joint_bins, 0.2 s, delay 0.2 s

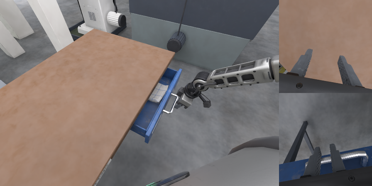R joints 69 64 -116 93 -102 33 -7, 398 -335 755, 18 17 -97, -68 73 0, 20. L joints 120 73 -119 124 -83 85 -42, 351 302 1032, 0 0 -100, 100 0 0, 56. Torso joints 465. Base. Head -19 52. Camera 111 -25 1331, 58 -20 -79, -32 -95 0

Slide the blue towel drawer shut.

128 117 131 120 130 131 130 46 128 128 128 128 128 128 128 129 128 128 128 128 128 128
